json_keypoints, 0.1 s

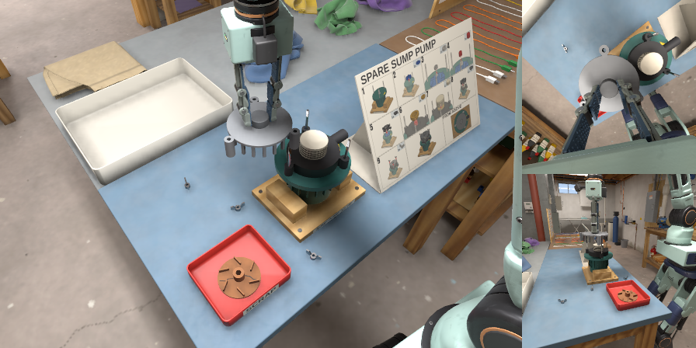R 514 54 302, 1 1 -100, -23 -97 -1, 34. Base. Camera 65 292 724, 57 -30 -76, -50 -87 -3
{"arm": {"points": [512.8, 52.8, 421.6, 520.3, 80.0, 301.9, 507.9, 27.5, 301.3]}, "base": [0.0, 0.0, 0.000]}

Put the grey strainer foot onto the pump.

{"arm": {"points": [501.7, 3.4, 432.1, 507.8, 25.6, 312.2, 497.6, -17.6, 311.9]}}
